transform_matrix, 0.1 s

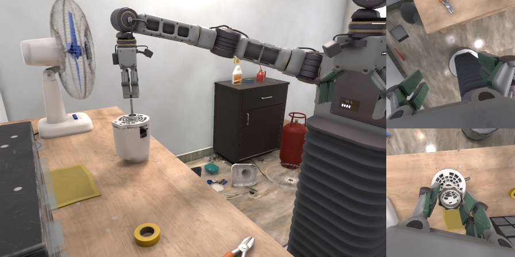R 712 -472 271, -1 1 -100, 36 93 1, 55. L 437 135 322, 0 0 -100, 0 -100 0, 112. Camera 1003 439 490, -48 -80 -36, -86 51 0
right matrix: -0.933 0.361 -0.006 0.712 0.361 0.933 0.013 -0.472 0.010 0.010 -1.000 0.271; gripper: 0.055
left matrix: 1.000 0.001 -0.005 0.437 0.001 -1.000 0.002 0.135 -0.005 -0.002 -1.000 0.322; gripper: 0.112

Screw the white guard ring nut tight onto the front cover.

right matrix: -0.936 0.352 -0.001 0.714 0.352 0.936 0.011 -0.479 0.005 0.010 -1.000 0.270; gripper: 0.049
left matrix: 1.000 0.001 -0.005 0.437 0.001 -1.000 0.000 0.135 -0.005 0.000 -1.000 0.322
